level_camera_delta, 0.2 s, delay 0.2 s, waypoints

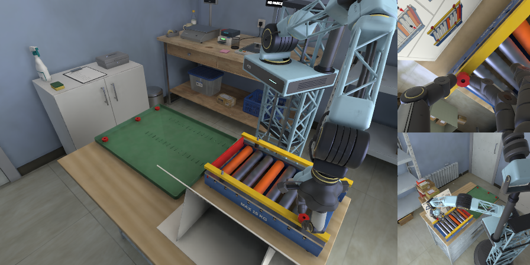R 299 581 379, 3 100 6, 4 -6 100, 22, tips 0 -25 175, 30 95 176, 0 21 178, -30 94 176. Base. Camera 715, 0 60 80, 100 0 0

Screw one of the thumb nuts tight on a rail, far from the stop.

R499501500500506500501t500499500i500500500m500501501r500500500 B499500500
